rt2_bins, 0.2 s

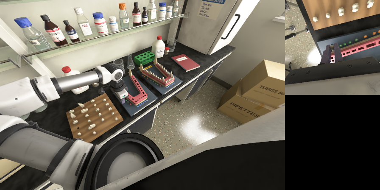R 602 -19 114, 0 0 -100, 95 30 0, 12. Base. Camera 240 -25 611, 57 -21 -79, -34 -94 0

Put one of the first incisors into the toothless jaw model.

0 134 85 128 128 128 128 236 128 128 128
